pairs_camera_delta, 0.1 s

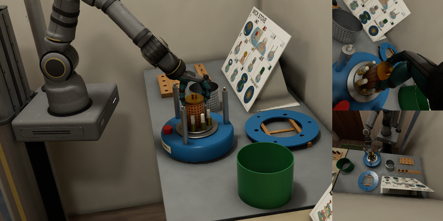R 88 -31 1292, 12 89 45, 95 -23 20, 51, tips 13 4 105, 20 68 106, 5 68 105. Base. Camera 734, -10 -88 -46

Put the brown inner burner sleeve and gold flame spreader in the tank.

position x=+0 y=+2 z=+1 grip=-12 thumb thumb_x=+0 thumb_y=+5 thumb_z=+0 index index_x=+0 index_y=-2 index_z=+0 middle middle_x=+0 middle_y=-2 middle_z=+0
